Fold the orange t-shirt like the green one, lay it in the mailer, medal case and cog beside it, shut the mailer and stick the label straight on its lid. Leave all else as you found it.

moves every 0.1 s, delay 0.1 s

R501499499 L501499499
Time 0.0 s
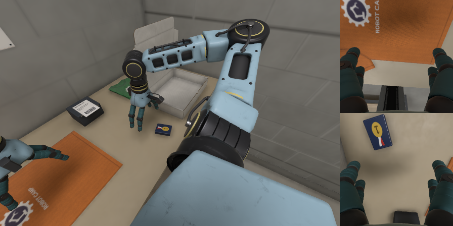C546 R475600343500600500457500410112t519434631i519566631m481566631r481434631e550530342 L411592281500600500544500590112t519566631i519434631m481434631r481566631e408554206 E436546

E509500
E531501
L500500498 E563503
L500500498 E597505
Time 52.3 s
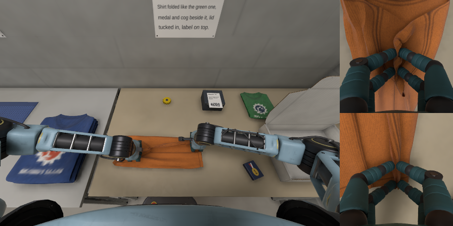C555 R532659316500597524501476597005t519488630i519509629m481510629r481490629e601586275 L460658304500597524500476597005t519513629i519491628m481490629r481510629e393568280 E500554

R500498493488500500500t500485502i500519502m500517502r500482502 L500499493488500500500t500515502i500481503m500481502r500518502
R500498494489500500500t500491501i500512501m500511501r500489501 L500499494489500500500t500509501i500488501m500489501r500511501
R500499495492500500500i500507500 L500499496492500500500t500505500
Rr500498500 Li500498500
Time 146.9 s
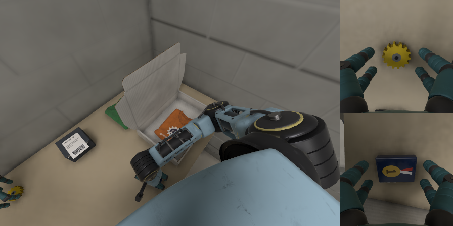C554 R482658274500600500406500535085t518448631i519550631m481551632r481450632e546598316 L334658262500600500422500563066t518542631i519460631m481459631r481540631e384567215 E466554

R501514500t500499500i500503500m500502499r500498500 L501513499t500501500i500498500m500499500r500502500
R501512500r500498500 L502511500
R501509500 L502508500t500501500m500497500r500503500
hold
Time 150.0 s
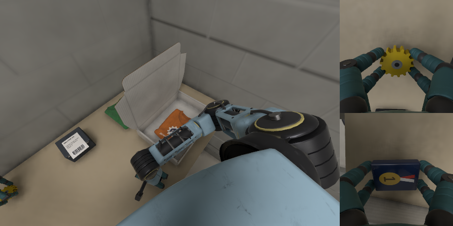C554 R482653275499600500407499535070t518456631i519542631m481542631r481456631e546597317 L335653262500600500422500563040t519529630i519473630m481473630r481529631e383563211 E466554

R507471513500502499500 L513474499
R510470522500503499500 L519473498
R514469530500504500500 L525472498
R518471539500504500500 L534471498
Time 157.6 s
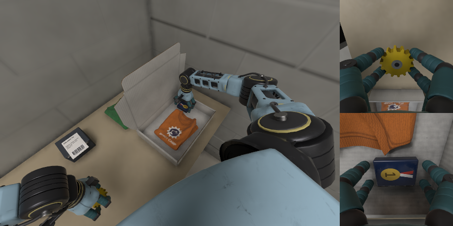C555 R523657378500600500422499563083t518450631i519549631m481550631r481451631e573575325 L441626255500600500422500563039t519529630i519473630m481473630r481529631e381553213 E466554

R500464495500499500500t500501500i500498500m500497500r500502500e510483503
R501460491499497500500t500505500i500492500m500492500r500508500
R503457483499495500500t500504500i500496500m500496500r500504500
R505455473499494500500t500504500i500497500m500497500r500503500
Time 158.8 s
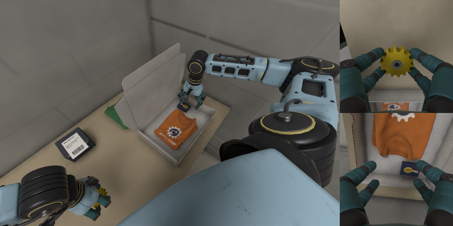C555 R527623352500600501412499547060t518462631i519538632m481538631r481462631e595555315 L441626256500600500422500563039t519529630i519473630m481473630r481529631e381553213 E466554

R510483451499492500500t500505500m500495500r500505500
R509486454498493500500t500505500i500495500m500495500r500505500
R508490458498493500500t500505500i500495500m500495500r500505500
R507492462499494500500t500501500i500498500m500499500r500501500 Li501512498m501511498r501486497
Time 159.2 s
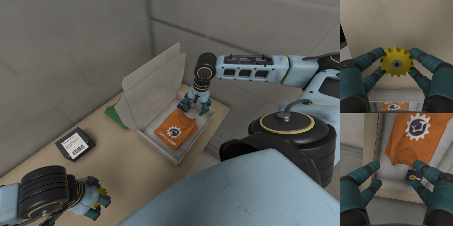C554 R530618338500600501408499539049t518468631i519534632m481532631r481467631e601548309 L441626256500600500422500563039t519529630i519473630m481473630r481529631e381553213 E466554

R507495466499495500500t500504499i500493499m500494499r500507499 Li501512498m501511498r501486497
R506496469499496500500t500502500i500496500m500497500r500504500 Li501512498m501511498r501486497
R505498475499497499500t500504499i500494499m500494499r500506499 Li501512497m501511497r501486496
R503499484t500500501i500499500m500499500r500501500 Li501512497m501511497r501486496
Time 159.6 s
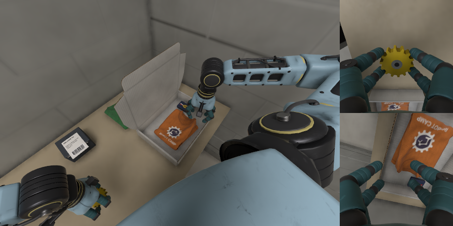C554 R532616328499600501406499534040t518471631i519528631m481528631r481472631e603544305 L441626256500600500422500563039t519529630i519473631m481473631r481529631e381553213 E466554

Rt500501500 Li501512497m501511497r501486496
R501500496499499500500t500499500 Li501512497m501511498r501486497
Ri500501500m500501500r500499500 Li501512497m501511498r501486497
Li501512497m501511498r501486497
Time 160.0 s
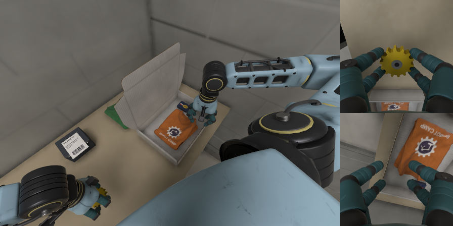C554 R532616325500600500405500532039t518472631i519527631m481527631r481473631e604544304 L441626256500600500422500563039t519529630i519473631m481473631r481529631e381553213 E466554

Li501512497m501511497r501486497
R500499499 Li501512497m501511497r501486497 B501497497
Li501512497m501511497r501486497 B503488488
Li501512497m501511497r501485496 B506475476
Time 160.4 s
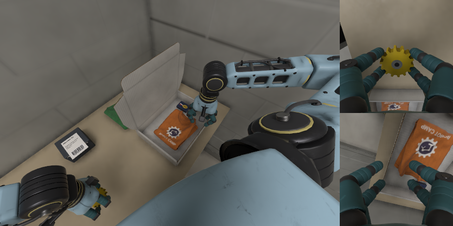C554 R533616326500600500405500532040t518472631i519528631m481528631r481472631e605544306 L442626256500600500422500563039t519529630i519473631m481473631r481529631e382553214 E466554

Li501512497m501511497r501485496 B509461463
Li501512497m501511498r501485497 B512451454
Li501512497m501511498r501486497 B513445448
Li501512497m501511498r501486497 B513443445
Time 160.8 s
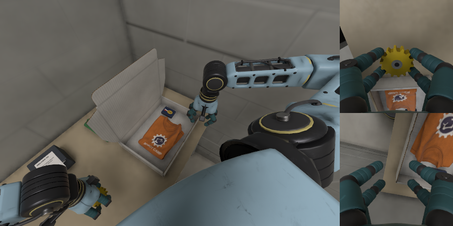C555 R533616325500600499405500532040t518472631i519528631m481528631r481472631e604543304 L442626256500600500422500563039t519529630i519473631m481473631r481529631e381553213 E466554

Li501512497m501511497r501486497 B513445447
Li501512497m501511497r501486497 B512450452
Li501512497m501511497r501486497 B509459460
Li501512497m501511497r501485496 B507471471
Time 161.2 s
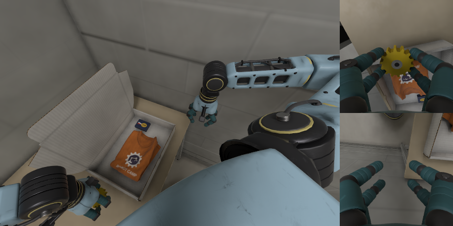C555 R532616325500600499405500532040t518471631i519528631m481528631r481472631e603543303 L441626255500600499422500563039t519529630i519473631m481473631r481529631e380553212 E466554

Li501512497m501511497r501485496 B504485485
Li501512497m501511497r501486497
Li502512497m502511497r501486497
Li502512497m502511497r502486497
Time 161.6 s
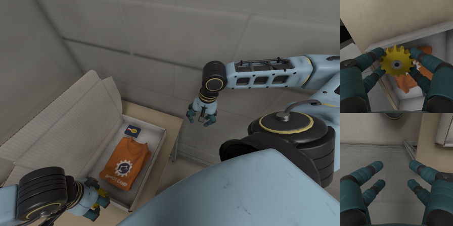C555 R532616325500600500405500532040t518471631i519528631m481528631r481472631e604544304 L441626255500600500422500563039t519529630i519473631m481473631r481529631e380553212 E466554

Li502512497m502511498r502486497
Li502512497m502511498r502486497
Li502512497m502511498r502486497
Li502512497m502511497r502486497
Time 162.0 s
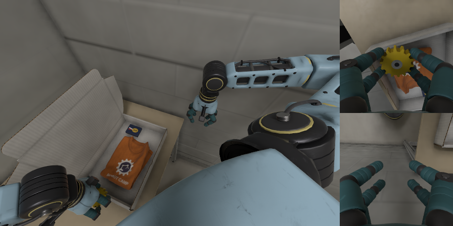C555 R532616325500600499405500532040t518471631i519528631m481528631r481472631e603544304 L441626256500600500422500563039t519529630i519473631m481473631r481529631e380553213 E466554

Li502512497m502511497r502486497
Li502512497m502511497r502486497
Li502512497m502511497r502486497
Li502512497m502511497r502486497
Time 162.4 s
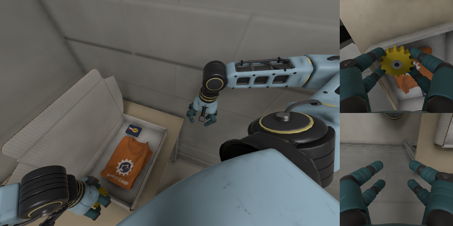C554 R532616325500600500405500532040t518471631i519528631m481528631r481472631e604544305 L441626256500600500422500563039t519529630i519473631m481473631r481529631e381553213 E466554

Li502512497m502511497r502486497
Li502512497m502511497r502486497
Li502512496m502511497r502486496
Li502512496m502511497r502486496 E510498
Li502512497m502511497r502485497 E535494
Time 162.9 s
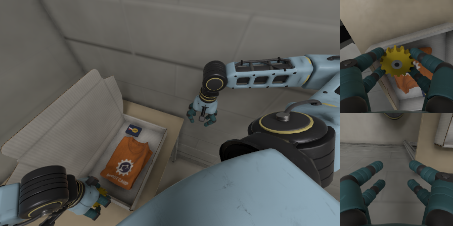C554 R532616325500600500405500532040t518471631i519528631m481528631r481472631e604544304 L441626256500600500422500563039t519529630i519473631m481473631r481529631e381553213 E466554

Li502512497m502511497r502486497 E567488
Li502512497m502511497r502486497 E594483
Li502512497m502511497r502485496 E604481
Li502512497m502511497r502485496 E593483
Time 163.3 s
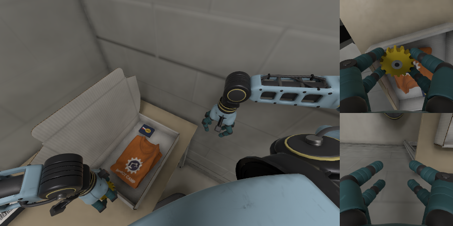C552 R556617312500600500417500556040t518471631i519528631m481528631r481472631e620545273 L450627270500600500442500581039t519529630i519473630m481473630r481529631e380554245 E481552

Li502512497m502511497r502485496 E562489
Li502512497m502511497r502486496
Li502512497m502511498r502486497
Li502512497m502511498r502486497
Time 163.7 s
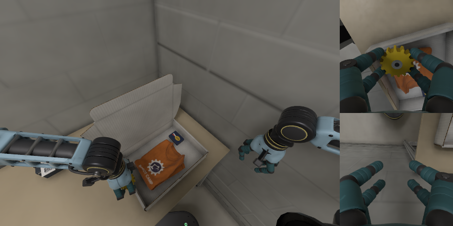C549 R576618294500600500435500576040t518471631i519528631m481528631r481472631e627545239 L462628281500600500465500594039t519529630i519473630m481473630r481529631e388555275 E497549

Li502512497m502511498r502486497
Li502512497m502511497r502486496
Li502512497m502511497r502485497
L500499499i502512497m502511497r502485497
L504496500500499500500i502512497m502511497r502486497
L508491502i502512497m502511497r502485496
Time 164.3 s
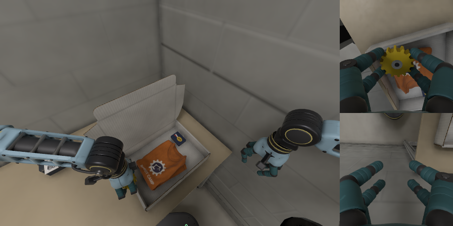C549 R577618293500600500436500577040t518471631i519528631m481528631r481472631e627546238 L463628281500600500466500594039t519529630i519473630m481473631r481529631e389555276 E497549

L513487504500498500500i502512497m502511497r502485496
L516485505500497500500i502512497m502511497r502485496
L518484505i502512497m502511497r502486496
L519483506500497500500i502512497m502511497r502486497
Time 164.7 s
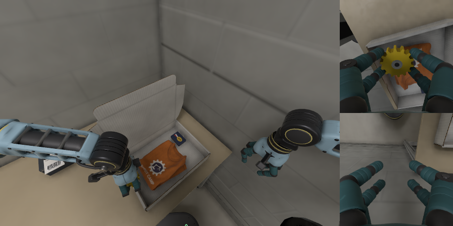C549 R577618293500600500436500577040t518471631i519528631m481528631r481472631e627546238 L467624283499600500463500593039t519529630i519473630m481473630r481529631e393553280 E497549

L522481507500497499500i502512497m502511497r502486497
L523481508500496499500i502512497m502511497r502486496
L526481510500496499500i502512497m502511497r502485496
L529481512500495500500i502512497m502511497r502485496
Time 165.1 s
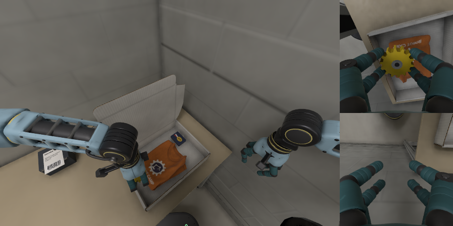C549 R577618293500600500436500577040t518471631i519528631m481528631r481472631e627546238 L474618285500600500460500592039t519529630i519473630m481473630r481529631e399551286 E497549

L532483515501495500500i502512497m502511498r502486497
L535485517501494500500i502512497m502511498r502486497
L538488519501494499500i502512497m502511498r502486497
L541490521500494499500i502512497m502511497r502486496e541496519
